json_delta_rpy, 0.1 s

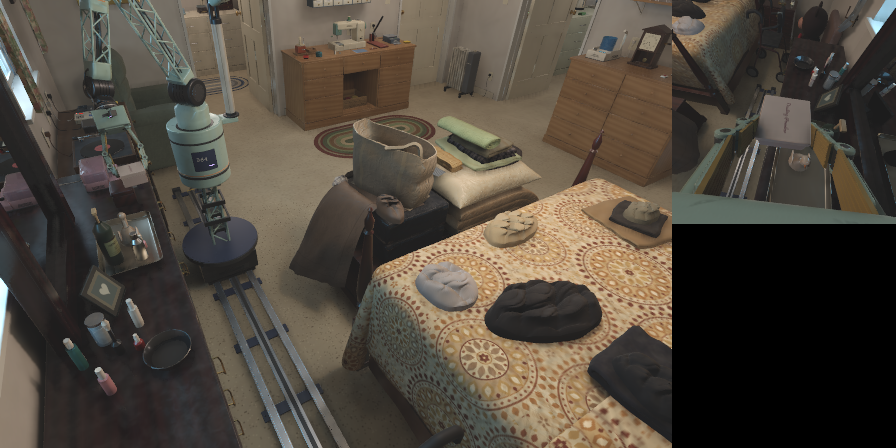R 574 -329 350, 65 8 -75, 13 -99 0, 93. Base. Camera 2172 -192 1135, -71 35 -61, 44 90 0

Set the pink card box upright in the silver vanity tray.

{"arm": {"grip": 0.52}, "base": {"forward": -20.6, "left": -2.2, "turn_left": -1.6}}
